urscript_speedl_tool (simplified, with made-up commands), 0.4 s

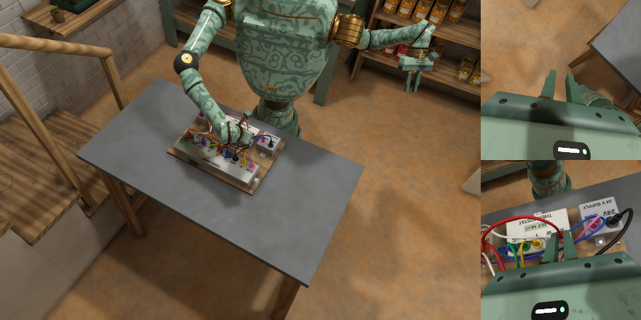R 27 1110 924, 34 74 58, 86 1 -51, 11. L 662 956 1023, -1 86 -51, -100 0 1, 20. Base. Camera 1195, 0 81 58, 100 0 0

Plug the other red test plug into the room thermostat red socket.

right: speedl(in_tool([-0.020, 0.001, 0.023, 0.00, 0.00, 0.00]), a=5)
right: rq_move(255)
left: speedl(in_tool([0.000, 0.000, 0.000, 0.00, 0.00, 0.00]), a=5)
left: rq_move(209)
set_base([0.000, 0.000, 0.000])
